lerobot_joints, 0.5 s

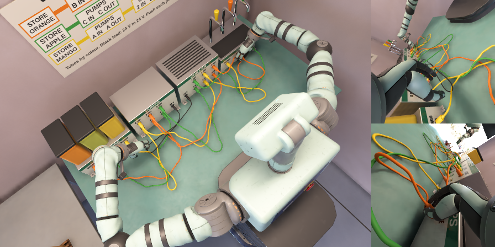R joints 60 72 -54 64 151 -89 -70, 543 -395 50, 12 1 -99, 2 100 1, 14, tips 16 27 104, 18 53 105, 4 54 105. L joints 48 85 -32 105 144 -83 -42, 452 295 147, 12 -1 -99, 2 100 -1, 39, tips 12 -13 104, 18 -65 105, 4 -65 105. Torso joints 211. Base. Camera 49 262 1104, 36 -18 -92, -64 -76 -10
{"right_j1.pos": 59.7, "right_j2.pos": 72.0, "right_j3.pos": -53.7, "right_j4.pos": 64.1, "right_j5.pos": 151.4, "right_j6.pos": -89.1, "right_j7.pos": -69.5, "right_grip.pos": 18, "right_thumb_x.pos": 16.3, "right_thumb_y.pos": 26.6, "right_thumb_z.pos": 103.8, "right_index_x.pos": 18.1, "right_index_y.pos": 53.0, "right_index_z.pos": 104.8, "right_middle_x.pos": 3.7, "right_middle_y.pos": 54.3, "right_middle_z.pos": 104.7, "left_j1.pos": 47.8, "left_j2.pos": 84.9, "left_j3.pos": -32.1, "left_j4.pos": 105.4, "left_j5.pos": 144.5, "left_j6.pos": -83.4, "left_j7.pos": -41.8, "left_grip.pos": 48, "left_thumb_x.pos": 12.2, "left_thumb_y.pos": -13.4, "left_thumb_z.pos": 104.3, "left_index_x.pos": 17.5, "left_index_y.pos": -64.9, "left_index_z.pos": 104.8, "left_middle_x.pos": 3.9, "left_middle_y.pos": -64.9, "left_middle_z.pos": 104.8, "t1.pos": 210.7, "forward.pos": 0.0, "left.pos": 0.0, "turn_left.pos": 0.0}

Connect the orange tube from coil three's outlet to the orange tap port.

{"right_j1.pos": 57.6, "right_j2.pos": 74.5, "right_j3.pos": -52.9, "right_j4.pos": 68.5, "right_j5.pos": 151.1, "right_j6.pos": -86.9, "right_j7.pos": -69.2, "right_grip.pos": 28, "right_thumb_x.pos": 12.3, "right_thumb_y.pos": 21.3, "right_thumb_z.pos": 104.3, "right_index_x.pos": 17.8, "right_index_y.pos": 56.8, "right_index_z.pos": 105.0, "right_middle_x.pos": 3.7, "right_middle_y.pos": 57.3, "right_middle_z.pos": 105.8, "left_j1.pos": 47.6, "left_j2.pos": 85.1, "left_j3.pos": -32.1, "left_j4.pos": 105.5, "left_j5.pos": 144.5, "left_j6.pos": -83.3, "left_j7.pos": -41.9, "left_grip.pos": 49, "left_thumb_x.pos": 12.2, "left_thumb_y.pos": -14.0, "left_thumb_z.pos": 104.5, "left_index_x.pos": 17.5, "left_index_y.pos": -65.0, "left_index_z.pos": 104.7, "left_middle_x.pos": 3.9, "left_middle_y.pos": -65.1, "left_middle_z.pos": 104.8, "t1.pos": 210.8, "forward.pos": -0.1, "left.pos": 0.0, "turn_left.pos": 0.0}
